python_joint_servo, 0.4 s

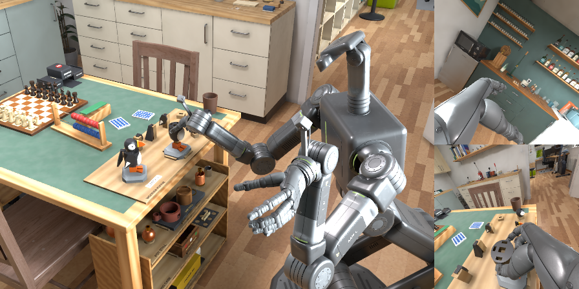R joints 50 2 -5 93 -56 -108 115, 595 -382 426, 63 -43 -65, -57 -82 -2, 34, tips 15 13 124, 15 78 125, 6 45 63, -10 42 56, -22 42 51. L joints 65 31 9 131 -11 -108 84, 482 457 728, 97 10 -22, 8 -99 -13, 96, tips 15 12 123, 21 -106 124, 4 -106 125, -13 -107 122, -28 -104 102. Torso joints 174. Base. Camera 627 1133 1295, -11 -84 -53, -99 12 1
right.servo_j([0.872, 0.042, -0.090, 1.622, -0.980, -1.887, 2.005])
right.gripper.move(0.034)
right.move_thumb(0.015, 0.013, 0.124)
right.move_index(0.015, 0.078, 0.125)
right.move_middle(0.006, 0.045, 0.063)
right.move_ring(-0.010, 0.042, 0.056)
right.move_little(-0.022, 0.042, 0.051)
left.servo_j([1.127, 0.545, 0.158, 2.280, -0.197, -1.877, 1.462])
left.gripper.move(0.096)
left.move_thumb(0.015, 0.012, 0.123)
left.move_index(0.021, -0.106, 0.124)
left.move_middle(0.004, -0.106, 0.125)
left.move_ring(-0.013, -0.107, 0.122)
left.move_little(-0.028, -0.104, 0.102)
torso.move(0.174)
base.move(0.000, 0.000, 0.000)

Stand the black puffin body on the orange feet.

right.servo_j([0.867, 0.041, -0.089, 1.618, -0.980, -1.881, 2.012])
right.gripper.move(0.018)
right.move_thumb(0.017, 0.032, 0.121)
right.move_index(0.017, 0.058, 0.121)
right.move_middle(0.006, 0.045, 0.062)
right.move_ring(-0.010, 0.042, 0.057)
right.move_little(-0.021, 0.042, 0.051)
